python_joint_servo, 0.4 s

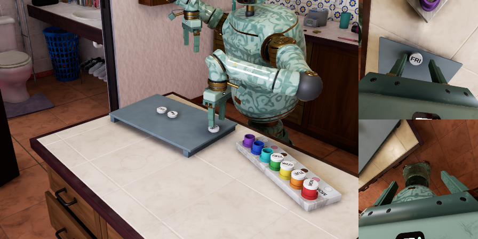R joints 137 33 -88 125 -91 110 -123, 355 -97 224, 0 0 -100, 0 -100 0, 110. L joints 91 76 -68 121 134 -123 31, 435 357 85, 0 0 -100, 84 55 0, 56. Torso joints 205. Base. Camera 974 1478 701, -30 -84 -44, -94 34 -1
right.servo_j([2.399, 0.569, -1.531, 2.173, -1.597, 1.926, -2.149])
right.gripper.move(0.110)
left.servo_j([1.583, 1.319, -1.188, 2.112, 2.343, -2.149, 0.539])
left.gripper.move(0.056)
torso.move(0.205)
base.move(0.000, 0.000, 0.000)

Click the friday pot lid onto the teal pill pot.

right.servo_j([2.398, 0.570, -1.531, 2.173, -1.597, 1.925, -2.149])
left.servo_j([1.586, 1.279, -1.194, 2.113, 2.337, -2.149, 0.577])
